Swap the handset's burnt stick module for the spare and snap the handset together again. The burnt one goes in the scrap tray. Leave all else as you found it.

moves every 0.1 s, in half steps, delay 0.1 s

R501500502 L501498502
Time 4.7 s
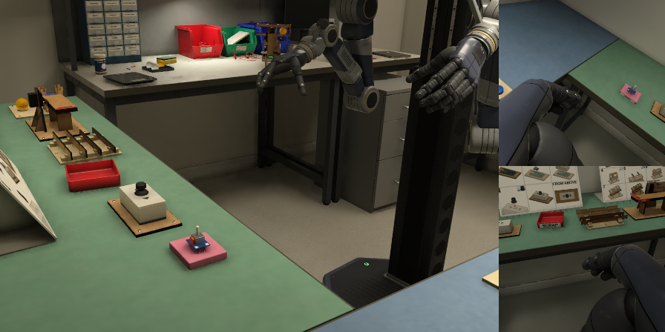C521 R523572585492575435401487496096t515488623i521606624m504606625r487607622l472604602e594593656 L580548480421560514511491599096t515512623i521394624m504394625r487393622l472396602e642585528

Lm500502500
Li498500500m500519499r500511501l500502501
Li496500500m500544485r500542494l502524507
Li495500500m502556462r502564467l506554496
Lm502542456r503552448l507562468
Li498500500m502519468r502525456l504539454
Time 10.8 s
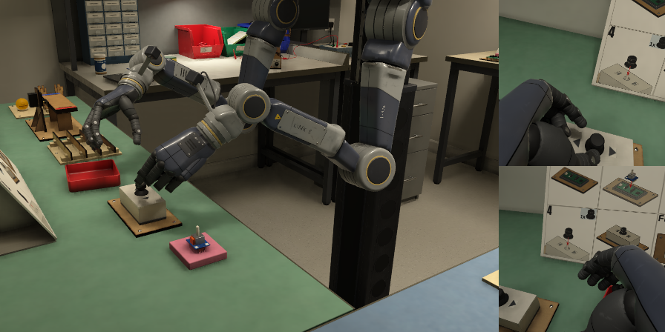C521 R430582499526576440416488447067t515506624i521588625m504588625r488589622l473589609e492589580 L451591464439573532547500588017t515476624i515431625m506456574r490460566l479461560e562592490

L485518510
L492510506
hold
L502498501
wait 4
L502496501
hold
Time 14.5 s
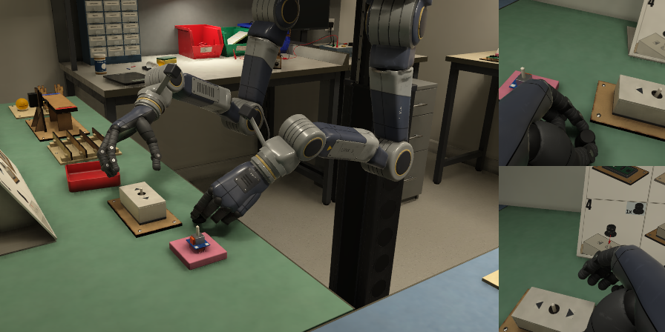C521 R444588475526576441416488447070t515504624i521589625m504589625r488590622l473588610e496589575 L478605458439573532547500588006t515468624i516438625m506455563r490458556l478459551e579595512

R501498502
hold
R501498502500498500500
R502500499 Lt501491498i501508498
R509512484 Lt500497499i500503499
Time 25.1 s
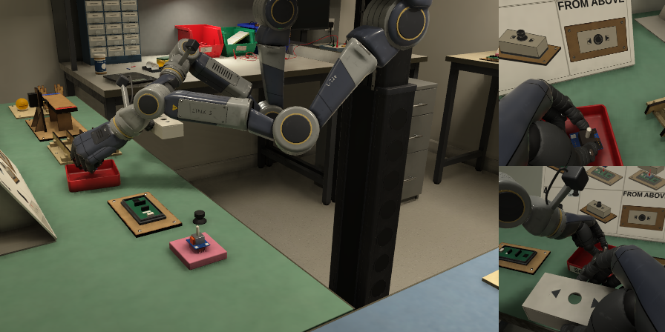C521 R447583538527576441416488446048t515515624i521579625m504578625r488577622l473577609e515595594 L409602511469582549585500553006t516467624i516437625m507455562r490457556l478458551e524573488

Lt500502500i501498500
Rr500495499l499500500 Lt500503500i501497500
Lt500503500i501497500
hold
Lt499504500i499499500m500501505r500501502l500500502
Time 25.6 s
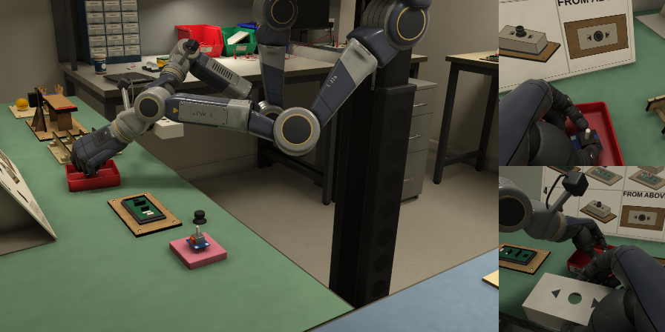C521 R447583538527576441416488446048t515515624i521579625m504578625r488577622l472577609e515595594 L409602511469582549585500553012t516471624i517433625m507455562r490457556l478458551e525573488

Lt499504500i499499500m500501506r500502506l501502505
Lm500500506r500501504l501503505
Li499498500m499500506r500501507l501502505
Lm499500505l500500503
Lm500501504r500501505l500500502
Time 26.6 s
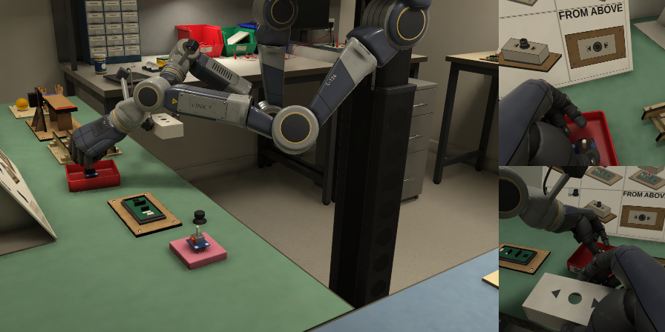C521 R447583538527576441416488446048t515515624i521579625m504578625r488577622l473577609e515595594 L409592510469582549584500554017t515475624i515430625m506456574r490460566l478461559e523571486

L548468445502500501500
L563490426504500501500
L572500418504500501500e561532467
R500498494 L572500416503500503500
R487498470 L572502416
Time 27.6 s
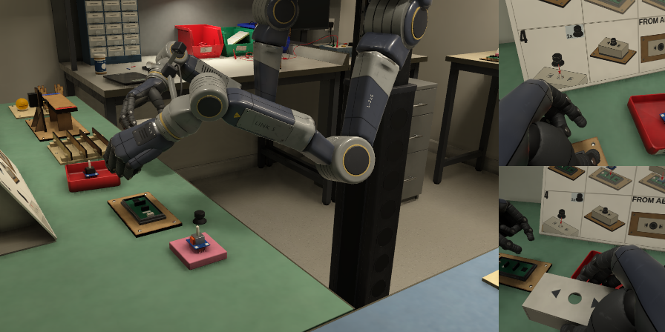C521 R439583521528576441417488446048t515515624i521579625m504578625r488577622l473577609e503593588 L443587469467579552584500554017t515475624i515430625m506456574r490460566l478461559e551584476

R467498431499502502500 L572500418504502501500
R469498438 L572502418504502501500
R481498462 L572502418504500501500e530498481
L572502418e527496476
L572500418501500502500e521492477
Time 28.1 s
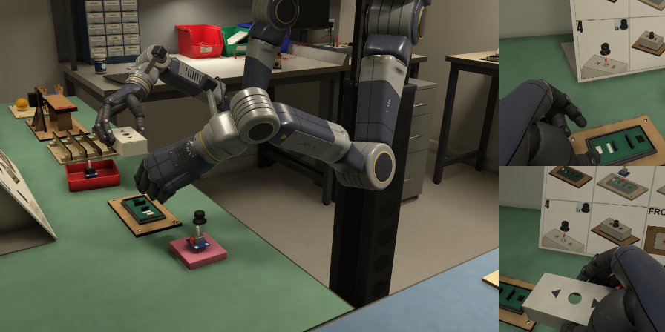C521 R432583506527576441416488446048t515515624i521579625m504578625r488577622l473577609e496591583 L463588446465576555584500554017t515475624i515430625m506456574r490460566l478461559e560585472

L569498419503500503500e517488474
L567500421
R500500500 L563506428502500501500
L551514441
L538518458
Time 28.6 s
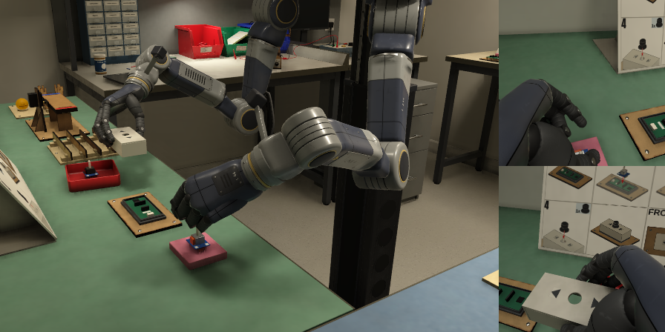C521 R432583506526576441416488447048t515515624i521579625m504578625r488577622l473577609e496591583 L481589425464574557584500554017t515475624i515430625m506456574r490460566l478461559e564582466

L520512479
hold
L501498502
Rl499499500
hold
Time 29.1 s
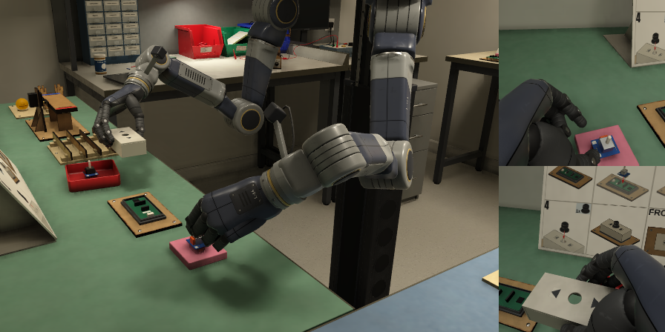C521 R432583506526576441416488447048t515515624i521579625m504578625r488577622l473577609e496591583 L485591420464574556584500554017t515475624i515430625m506456574r490460566l478461559e565582465

hold
hold
L499498504
hold
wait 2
L492514514
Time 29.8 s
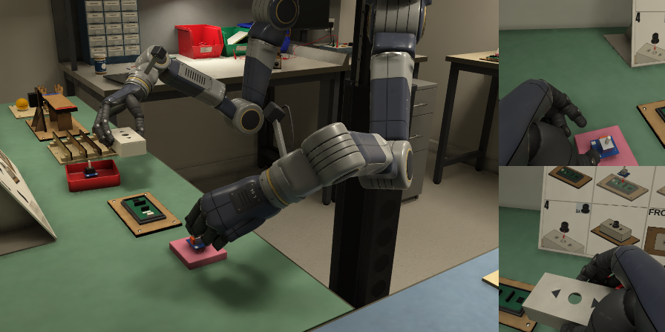C521 R432583506526576441416488447048t515515624i521579625m504578625r488577622l472577609e496591583 L484591421464574556584500554017t515475624i515430625m506456574r490460566l478461559e565582465

L485530525
L484532529
L486524523
L488520520
L491518518
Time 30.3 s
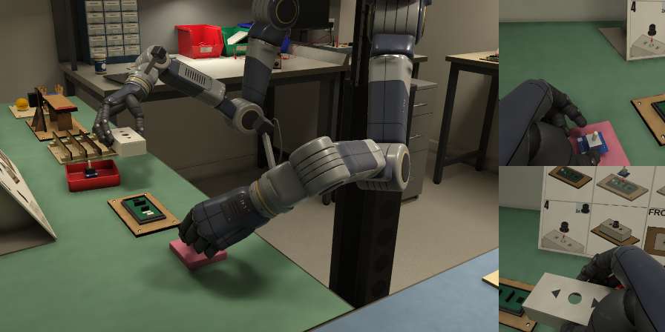C521 R432583506526576441416488447048t515515624i521579625m504578625r488577622l472577609e496591583 L480599427464574557584500554017t515475624i515430625m506456574r490460566l478461559e565585470

L495510511
hold
L501498502
Rt501537489l501499500
Lt500497500i500504500
Lt500489500i501511500
Li501511500
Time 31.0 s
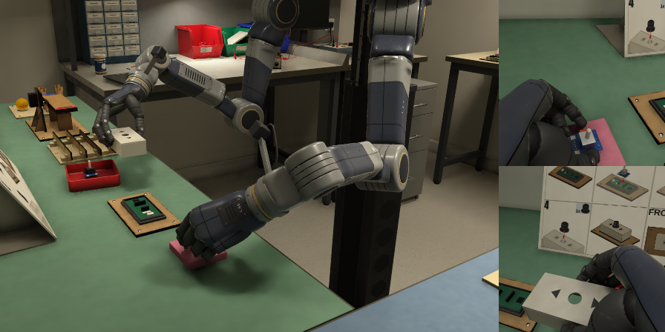C521 R432583506526576441416488447048t515515624i521579625m504578625r488577622l473577609e496591583 L479600428464574556584500554012t515472624i515434625m506456574r490460566l478461559e565585472

Lt499500500i500502499
Lt500496499i500506498m500500499r500500499l500500499
Lt501490497i501511496m500500497r500500497l500500497
L501496502t502485495i502514496l501500497
L501478504i502512496m500500497r500500497
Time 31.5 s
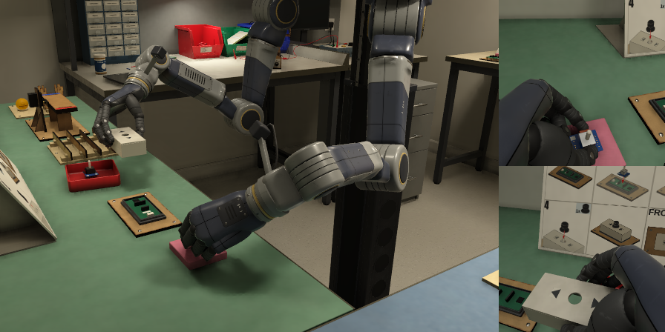C521 R432583506526576441416488447048t515515624i521579625m504578625r488577622l473577609e496591583 L479600428464574556584500554007t515469624i515439625m506456572r490460564l479460557e565585472

L498462508t501484495i502514495m500500497r500500497l501499498
L484464523t501485496m500500497l500500498
L468474541m500500497r500500497l500500498
L453486560m500500497r500500497l500500498
L441494573
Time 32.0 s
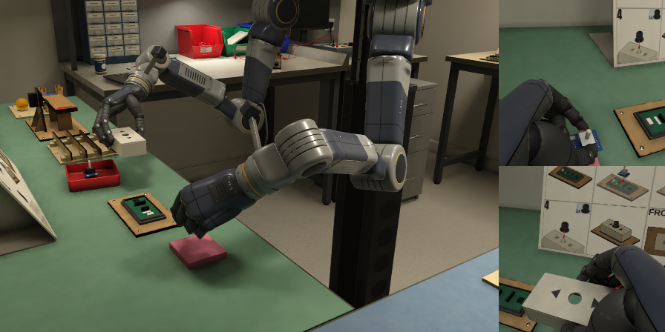C521 R432583506526576441416488447048t515515624i521579625m504578625r488577622l473577609e496591583 L473593436464574556584500554006t515469624i515438625m506456568r491460560l479460554e562586473

L437500580m500500497r500499497l500499498
L437500578
L439500579m500500497r499499498l500499498e487502511
L440500575501500502500
L450504563
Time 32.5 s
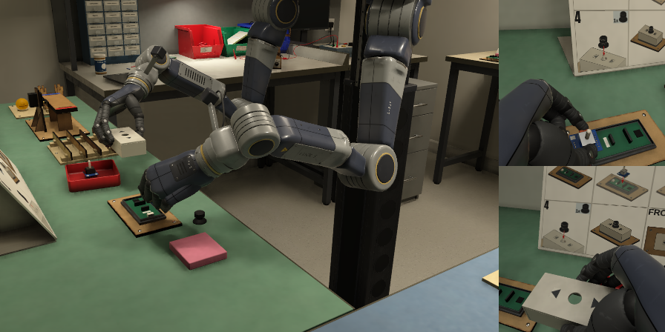C521 R432583506526576441416488447048t515515624i521579625m504578625r488577622l473577609e496591583 L455593457464574557584500554006t515468624i515438625m506456564r490459557l478459551e558587477

L461510552m500499499r500498499
L476514535500500500500
L486516521
L495510509
hold
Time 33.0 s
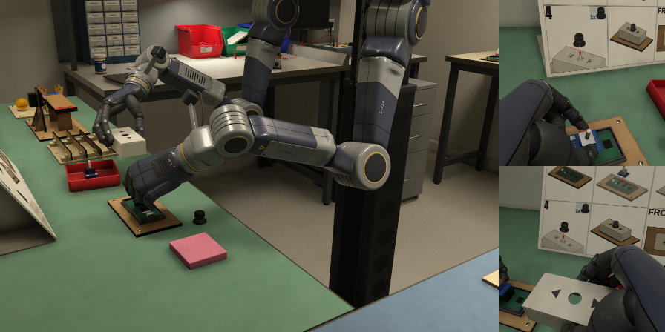C521 R432583506526576441416488447048t515515624i521579625m504578625r488577622l473577609e496591583 L448597465464574557585500553007t515468624i515438625m507455563r490457556l478459551e556588480

L502498501
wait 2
L502500501
L500502500499500498500
L499502502499500496500
L499502502
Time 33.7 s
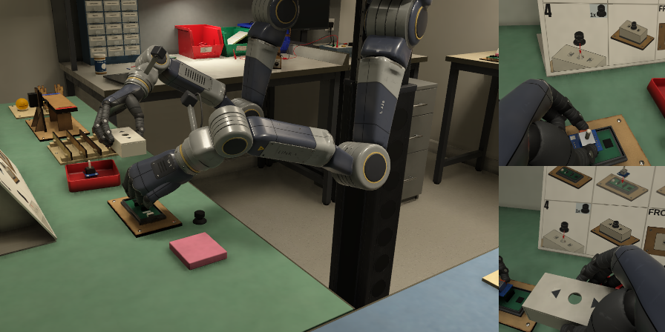C521 R432583506526576441416488447048t515515624i521579625m504578625r488577622l473577609e496591583 L448597465465575557584499554007t515468624i515438625m507455563r490457556l478459551e556587479

L501504502501500498500
L501506502
Rl499499500 L502510501
L502514501
L501516502
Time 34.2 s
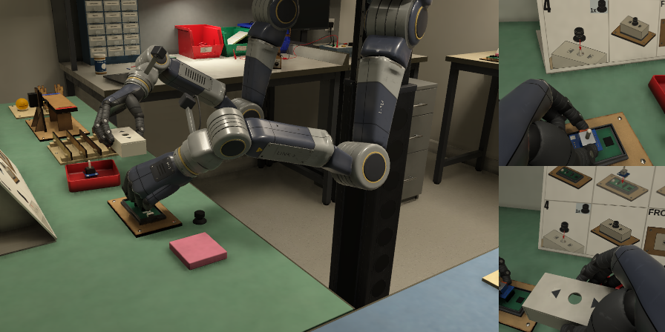C521 R432583507526576441416487447048t515515624i521579625m504578625r488577622l472577609e496591583 L448599465465574557584498554007t516469624i515439625m507455563r490457556l478459551e556587479

L501522502
L501526502
L501530502t499485495i502513496l500499500
hold
hold
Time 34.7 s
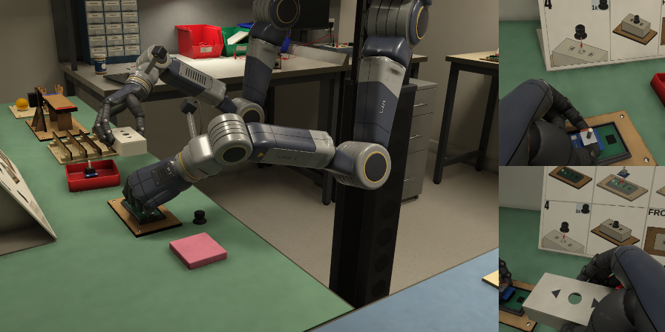C521 R432583507526576441416487447048t515515624i521579625m504578625r488577622l472577609e496591583 L448601465465574557584499554007t518469624i516439625m507455563r490457556l478458551e556587480

L501522504
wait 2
L501514504
L501506504
Rr500496499l501498500 L501500502
L501494502
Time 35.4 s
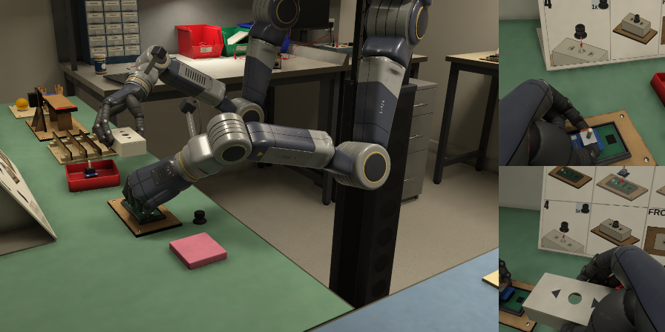C521 R431583506526576441416488447048t515515624i521579625m504578625r487577621l473577609e496591583 L448600465466575557585498553007t517469624i515439625m507455563r490457556l478458551e556587480

L501494502t500485496i502514496
hold
L502496501
hold
R502500501 Lt502489497i502511497
R507500489 L501498502t501496499i501504499
R513502476 Lt500501500i500499500
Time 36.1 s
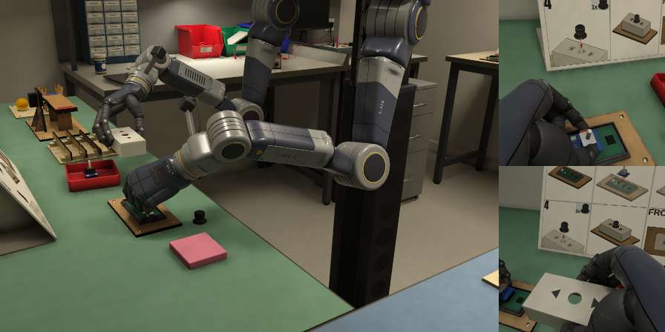C521 R432583506526576441416488447048t515515624i521579625m504578625r487577621l473577609e496591583 L448600465466575557584498554008t516469624i515439625m507455563r490457556l478458551e556587480

R514502471501500498500 Lt500502500i500498500
R515502469 Lt500503500i500497500
R514502471500498500500 Lt500504500i500496500
R514504471 L502496499t500504500i500495500m500502503r500502504l501502502
R514502471 L512480485t499503500m500501503r500501504l500501503
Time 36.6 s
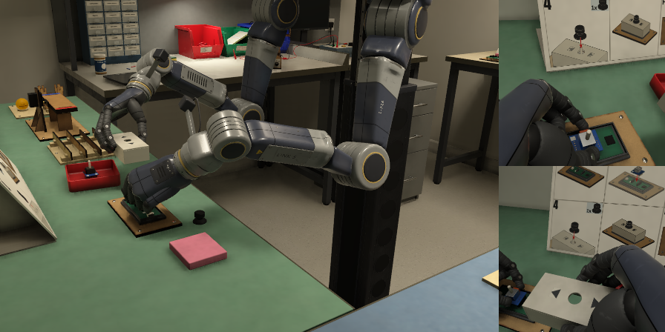C521 R435584498528576441417488446048t515515624i521579625m504578625r487577621l473577609e496590581 L448600465466575557584498553014t516473624i515434626m507455563r490457556l478458551e556587480

R515502469501500498500 L523464469m500501508r500502507l500501504
R516502463 L538462467500494500500m500501507l500501503
R520502456 L550472474500484500500m500500506r500500504l501503504
R524502449 L566486485498476499500m500500503r500500502l501502503
R529500439 L577494492498470499500m500500502r500500502l501500504
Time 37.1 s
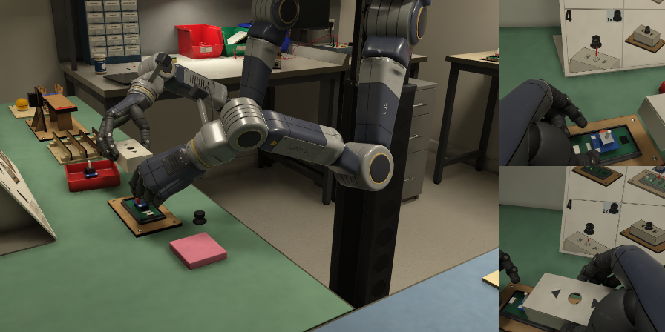C521 R439585487528576442417490446048t515515624i521579625m504578625r487577621l473577609e495589577 L457593458461575554580498560017t515476624i516431626m507457572r490459564l479461557e561590482

R530500434 L580500495498466499500m500500502r500500502l500500502
R528502435 L580502495498464501500r500500502l500500501
R523508444 L580502495498466501500
R520518458 L576502496500468500500
R513528476 L561510498501474498500
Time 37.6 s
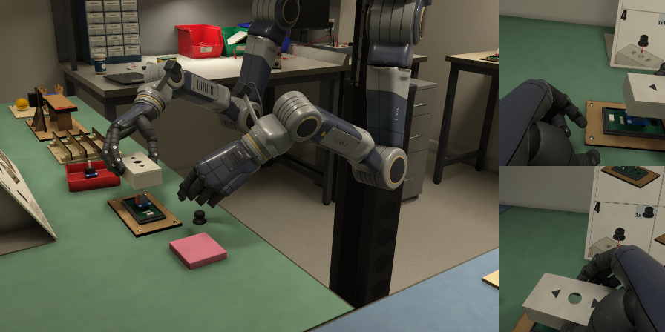C521 R447587470528576442417490446048t515515624i521579625m504578625r487577621l473577609e494587571 L479593455446575537556500583017t515476624i516431626m507457574r490460566l479461559e574595503

R506536493 L541518501498482499500
R502540501 L521514499
R499536502 L506504502500498500500
R501522502 L501500502
R501506502
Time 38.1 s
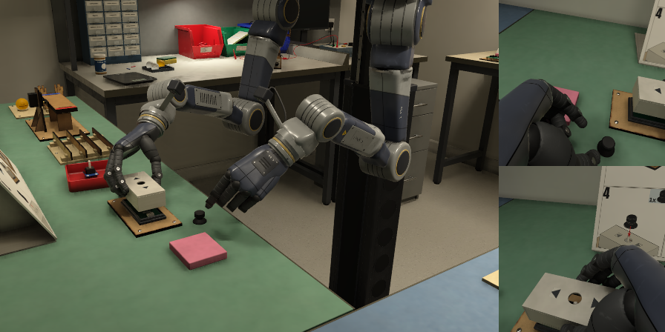C521 R447597467528576442417490446048t515515624i521579625m504578625r487577621l473577609e497588573 L486595454442575530546500589017t515476624i516431626m507457574r490460566l479461559e577595511

hold
Rr500496500l499499500
hold
R499502502
R500506500
R502506501498498499500
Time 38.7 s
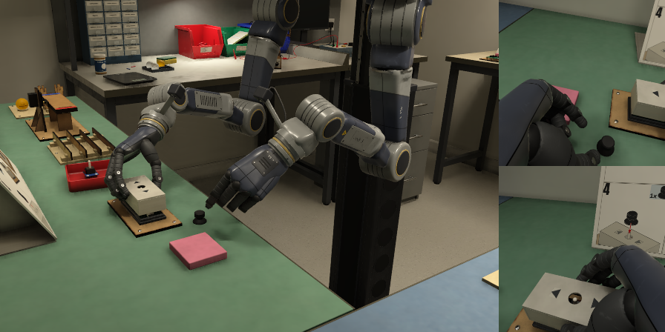C521 R447597467528576442417489446048t515515624i521579625m504578625r487577622l472577609e497588573 L486595454442576530546500589017t515476624i516431626m507457574r490460566l479461559e577595511

R503506503
R501508502
R499510502
R501512502
R501516502
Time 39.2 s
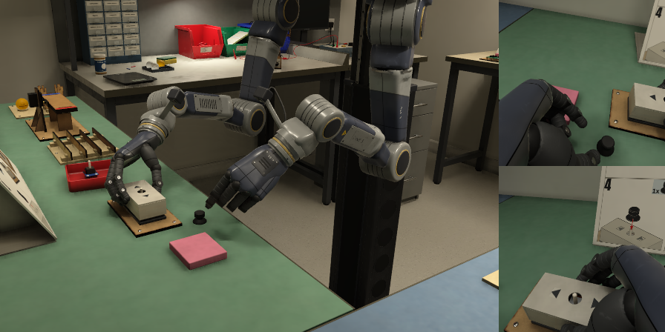C521 R448600467529576441417489445048t515515624i521579625m504578625r487577622l472577609e497589574 L486595454442576530546500589017t515476624i516431626m507457574r490460566l479461559e577595511

R501518502l501498500
R501526502
R501532502
R501538502t499539487i499477495m500489497r500495499
Rt502541487i499476495m500488497r500494499l499498500
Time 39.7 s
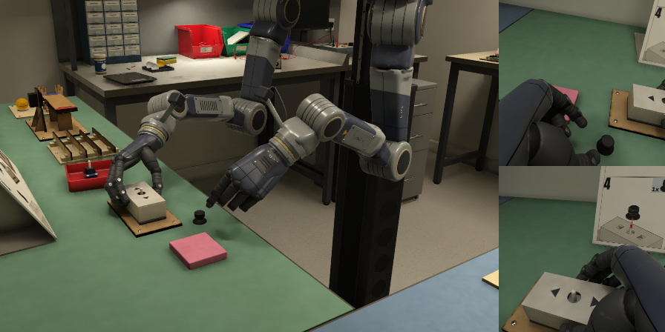C521 R447601467528574439417487445048t518515624i522579625m504578625r487577622l473576609e497589574 L486595455442575530546500589017t515476624i516431626m507457574r490460566l479461559e577595510

R502534501t502542486
Rt502544485i498474494m500488497l500497500
Rl500497500
hold
R502522501
R502512501
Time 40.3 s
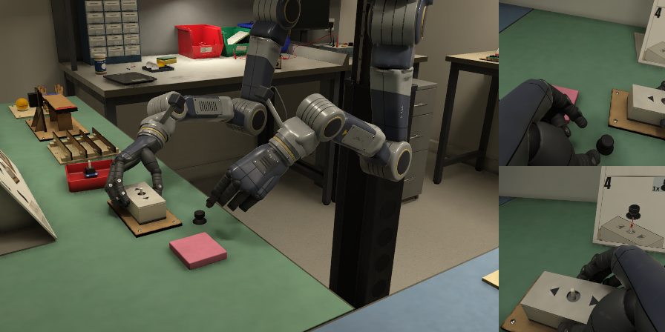C521 R447601468529574440418487445048t519516624i521579625m505577625r487576622l473575609e497589574 L486595455442575530547500589017t515476624i516431626m507457574r490460566l479461559e577595510

R501502502
R501494502t501542486i499476494
R501494502
R501494504t502540487i500478495m500489497
R501494504t502539488r501495499
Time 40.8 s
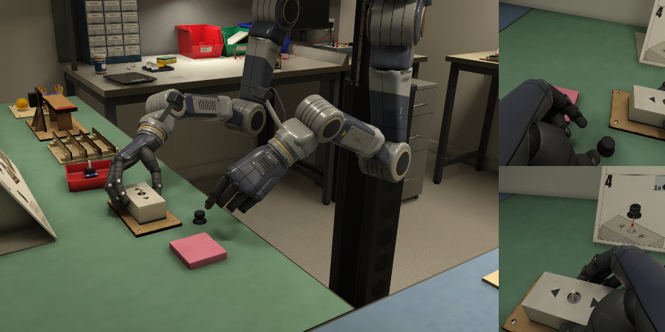C521 R447601467530575441418489444048t517515624i521578625m504577625r487576622l472575609e497589574 L486595454442576530546500589017t515476624i516431626m507457574r490460566l479461559e577595510

Rt502538489i500479496m500490498
Rt502529493i499484497m500492498r501496499l501498500 L499502504
R501496502t500510499i500495500m500497500r500499500l500499500 L487514509
R501498502t500499500i500501500m500501500r500501500l500501500 L475528514
Rt500498500i500502500m500502500r500502500l500502500 L473532516
Rt500497500i500503500m500503500r500503500l500504500 L475528514
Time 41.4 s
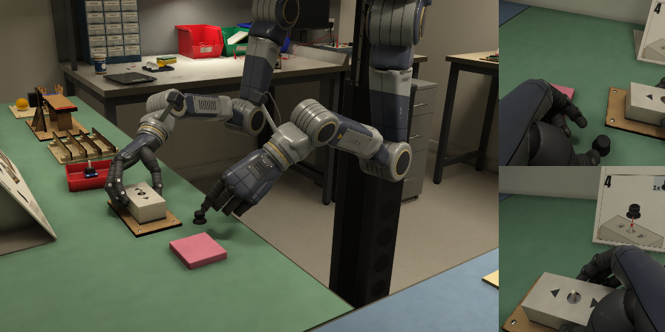C521 R447601467529575441417489445052t517513625i521580626m504579626r487577622l472576609e497589574 L482600456442576531547500588017t515476624i516431626m507457574r490460566l479461559e578595511

Rt500497500i500504500m500504500r500504500l500505500 L480522513
Rt499490500i500510500m500510500r500510500l500512500 L485518510
Rt499493500i500507500m500507500r500508500l501510500 L492512508
Rt498496500i500502500m500504500 L497502503
Rt499501500
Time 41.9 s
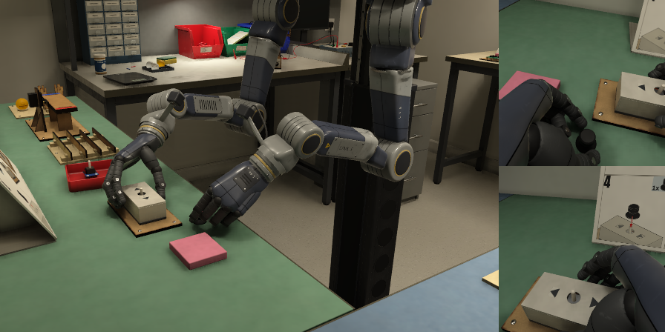C521 R447601468529575441417489445069t516505625i521589626m504588625r487587622l472589609e497589574 L478605458442576530547500589017t515476624i516431626m507457574r490460566l479461559e578595511

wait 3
L502500501
hold
hold
L502498501
hold
hold
Lt500495500i500505500
hold
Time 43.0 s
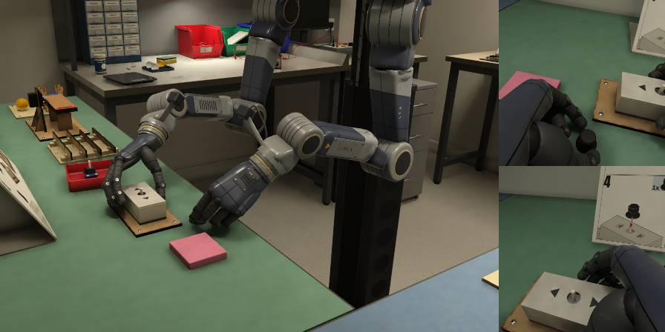C521 R447601468529576441417489445067t515506625i521587626m504588625r487588622l473589609e497589574 L478605458442575530546500589016t515475624i516432626m507457574r490460566l479461559e578595511

Lt500495500i500506500
Lt500495500i500505500
hold
Lt500498499i500504499
Lt500493498i501509497m500500498r500500498l500499499
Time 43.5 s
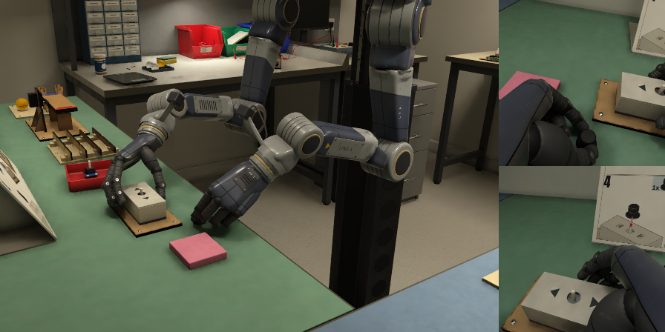C521 R447601468529576441417489445067t515506625i521587626m504588625r487588622l473589609e497589574 L478605458442575530546500589008t515470625i515438626m507457574r490460566l479461559e578595511

Lt501489496i502513495m500500497r500500497l501500497
R498484508 L499488502t501487496m500500497l501499497
R493456519 L495468503t501487496m500500497r500500497
R493442535 L486448507i502511497m500500497r500500497l501499498
R497446551 L475436510m500500497l500500498
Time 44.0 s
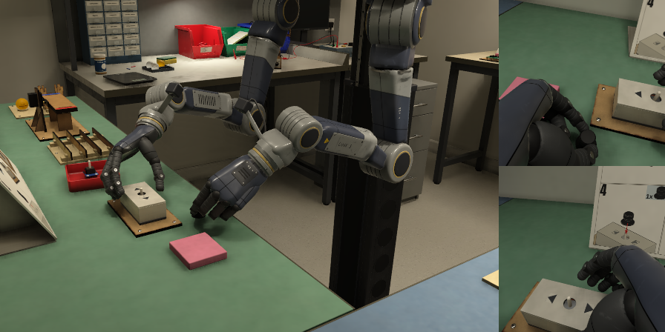C521 R446593471529576441417489445067t515506625i521587626m504588625r487588622l473589609e497589574 L476598458442575530546500589006t515469624i516440625m507456570r490459562l479460556e576595507

R502458569 L461436512m500500497r500500497l500500498
R508470585 L448446515
R514478595 L437464518501500498500m500500497r500500497l500499498
R517480600 L428482520e453486442
R517480600 L430494521m500500497r500499498l500499498e459486454
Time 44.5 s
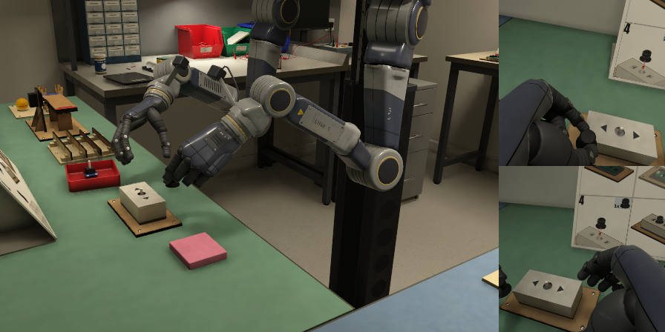C521 R448585494528575441417489446067t515506625i521587626m504588626r487588622l473589609e503593584 L461587462443576531546499589006t515469624i516439625m507456566r490460558l479460553e565593491

R515480599 L439500519
R513484576 L453506514499500502500
R509492536 L471512509m500499498r499499499l500499499
L484512504
L495506503
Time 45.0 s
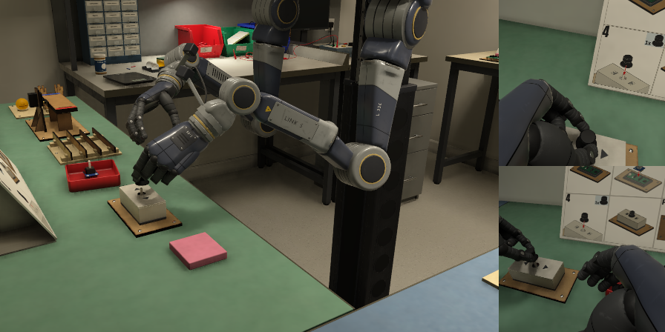C521 R451582510529575441417489445067t515506625i521587626m504588626r487588622l473589609e508594589 L449589465442576530546500589006t515469624i516439625m507456563r490458557l478458551e558590486

Lr500499499
R501498502
hold
L502500501
L502502501
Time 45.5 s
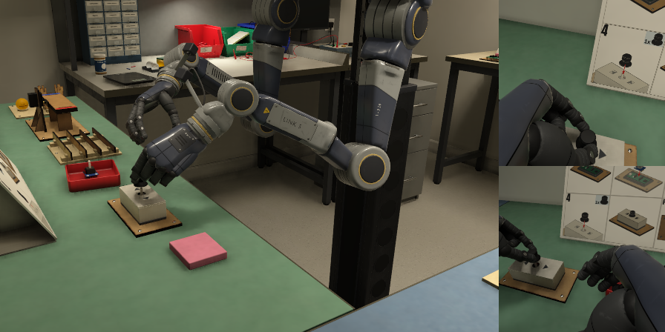C521 R450582510529575441417489445067t515506625i521587626m504588625r487588622l473589609e508594589 L449589466442576530546500589007t515469624i516439625m507455562r490457556l478458551e558591487

L502504501
L502504501499500498500
L502508501
L502512501
L502516501
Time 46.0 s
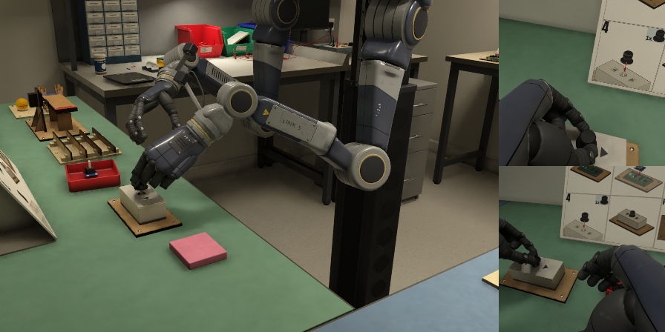C521 R450582510529575441417489445067t515506625i521587626m504588626r487588622l473589609e508594589 L449592465443577530547500589007t515469624i516439625m507455562r490457556l478458551e559591487

L502516501
L502512501
hold
L501504502
hold
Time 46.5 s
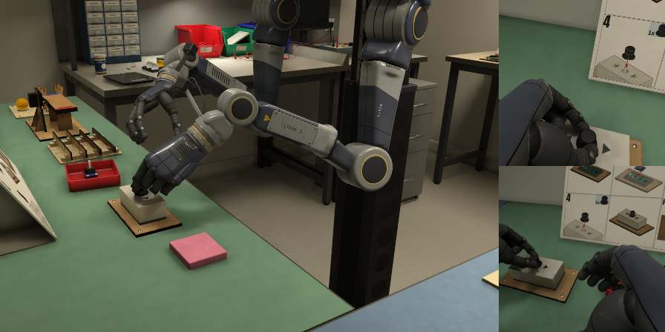C521 R450582510529575441417489445067t515506625i521587626m504588626r487588622l473589609e508594589 L449594465443576530546500589006t516469624i516439625m507455562r490457556l478458551e560591488

hold
L502500501t500494498i500506498
Lt499500500i500501500
Lt500502500i500498500
L502498501t500502500i500497500
L501498502t500503500i500496500
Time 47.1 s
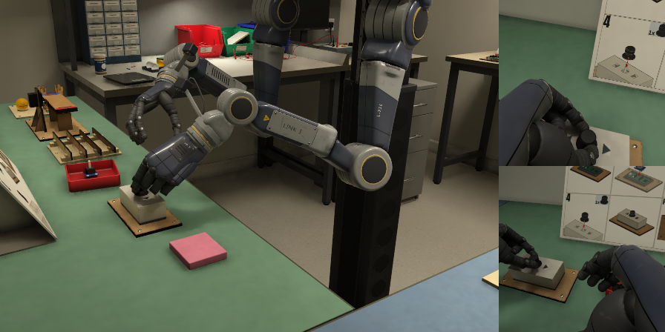C521 R450582510529575441417489445067t515506625i521587626m504588625r487588622l473589609e508594589 L449594465443577530546500589009t516471624i516438626m507455562r490457556l478458551e560591488

L504494501t500508500i500491500m500500502r500501502l500501501
L519478493t500509500i500490500m500501507r500503503l501503503
L538462481m499501509r500502506l500501504
L556460478i499496500m499501507r500501504l500501503
L568464477t499501500m500500505r500500503l500499504
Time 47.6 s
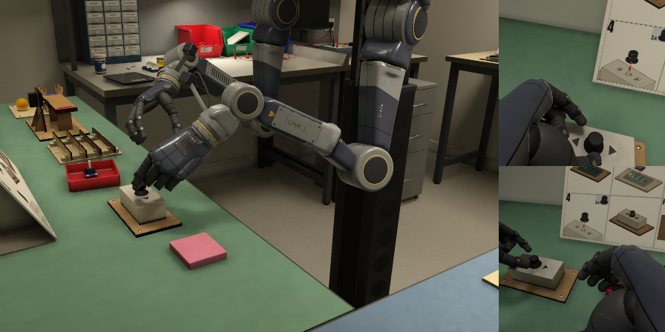C521 R450582510529575441417489445067t515506625i521587626m504588626r487588622l473589609e508594589 L454588463443577530546500589023t516480624i516427625m506457570r490460560l478460554e562592489

L582472479m500500503r500500502l501501504
L594482480r500500502l501501504
L601486479r500500502
L594486480r500500502
L557490488m500500501r500500502
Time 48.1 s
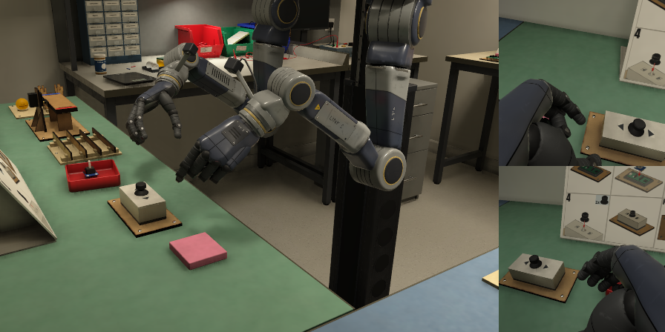C521 R451582510529575441417489445067t515506625i521587626m504588626r487588622l473589609e508594589 L479582457443576530546500589024t515481624i515426625m506457574r490460564l479461559e572595499

L519496497
hold
hold
hold
hold
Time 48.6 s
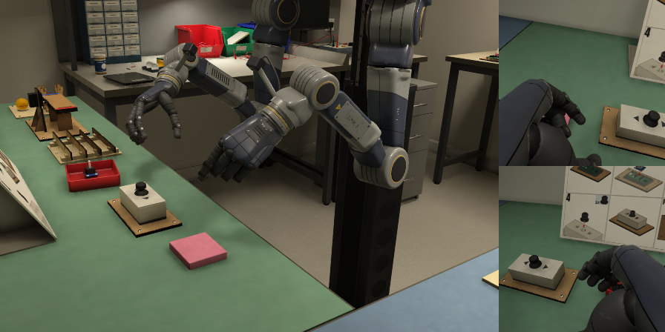C521 R450582510529575441417489445067t515506625i521587626m504588626r487588622l473589609e508594589 L483582455443577530546500589024t515481624i515426625m506457574r490460566l479461559e572595499

hold
hold
hold
hold
hold
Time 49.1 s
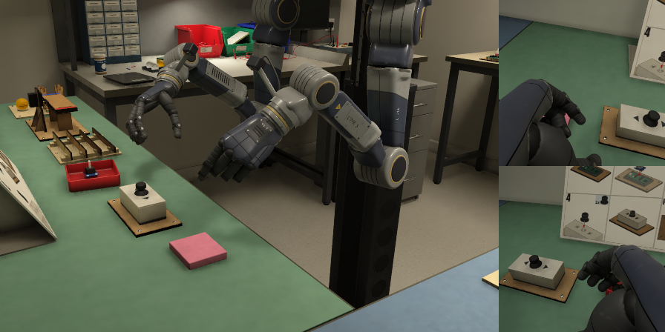C521 R450582510529575441417489445067t515506625i521587626m504588626r487588622l473589609e508594589 L483582455443577530546500589024t515481624i515426625m506457574r490460566l479461559e572595499

hold
hold
hold
hold
hold
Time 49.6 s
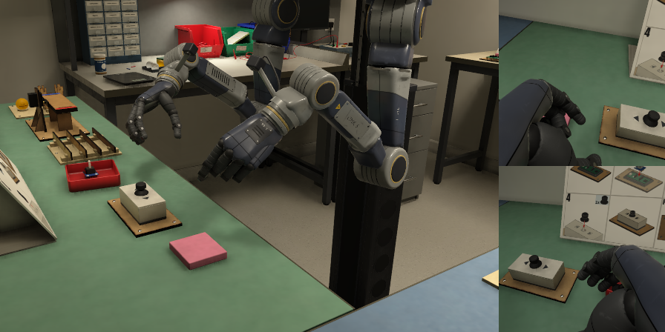C521 R450582510529575441417489445067t515506625i521587626m504588626r487588622l473589609e508594589 L483582455443577530546500589024t515481624i515426625m506457574r490460566l479461559e572595499

done
